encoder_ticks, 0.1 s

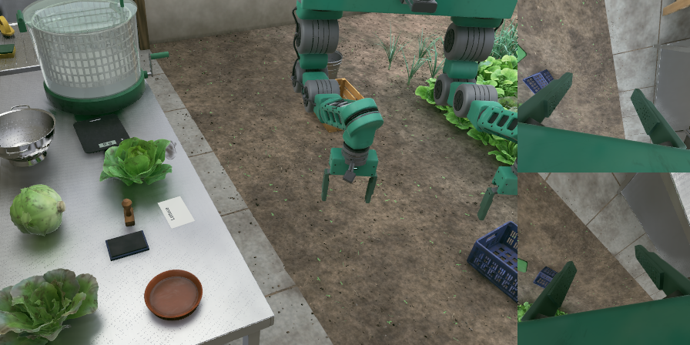R joints -9 -9 93 33 107 163 115, 485 -161 216, 0 0 -100, 0 -100 0, 104. L joints 0 6 89 19 117 151 117, 534 236 221, 0 0 -100, 0 -100 0, 104. Torso joints 371. Base. Camera 1423 -388 1040, -78 0 -63, -3 100 4
1948,1949,3107,2429,3260,3904,3360,104,2047,2118,3056,2268,3379,3771,3379,104,371,0,0,2048

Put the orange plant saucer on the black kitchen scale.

1990,1974,3050,2452,3283,3857,3330,64,2047,2119,3056,2268,3379,3771,3379,104,371,0,0,2048
